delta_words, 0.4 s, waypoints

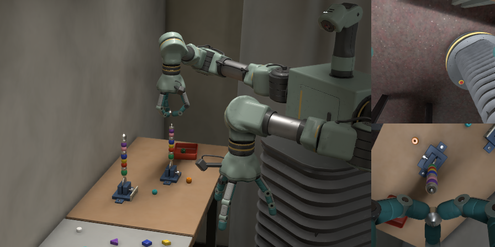R -37 620 1808, -1 100 0, -99 -1 14, 11, tips 0 -13 131, 12 7 131, -12 7 131. L 139 642 1201, 0 100 0, -51 0 86, 142, tips 0 82 147, 71 -41 147, -71 -41 147. Base. Camera 844, 1 34 94, 100 -2 0

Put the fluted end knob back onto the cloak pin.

R right 6 down 10 near 11 ccw 5 close 11t500511493i485491488m515492489 L up 1 away 1 tipaway 0 B500500500
